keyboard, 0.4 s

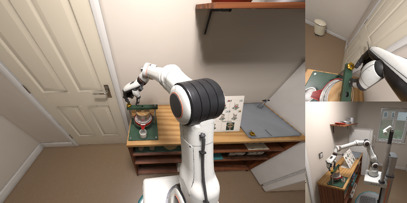R -150 524 596, 0 100 0, -95 0 30, 27, tips 21 33 177, 22 100 178, 9 62 105, -14 57 94, -30 56 84. Base. Camera 775, 0 65 76, 100 0 0

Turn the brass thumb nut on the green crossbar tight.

> a21 s20 x1 index 0 3 1
